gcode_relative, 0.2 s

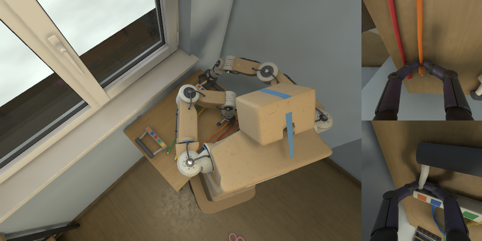R 569 1 22, 20 41 -89, -83 -41 -37, 8, tips 0 -14 145, 0 11 144. L 261 -65 17, 3 -25 -97, 91 41 -7, 5, tips 0 11 146, 0 -11 147. Base. Camera -74 335 1061, 38 -10 -92, -31 -95 -2

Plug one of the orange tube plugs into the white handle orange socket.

T1 G91 G1 X0.0 Y0.0 Z0.0 A0.0 B0.0 C0.0 S0.0
T1 M100 (thumb) 0.0 4.4 -2.7
T1 M100 (index) 0.0 -5.4 -3.6
T2 G91 G1 X0.0 Y0.0 Z0.0 A0.0 B0.0 C0.0 S0.0
T2 M100 (thumb) 0.0 -24.8 -25.2
T2 M100 (index) 0.0 29.1 -41.4
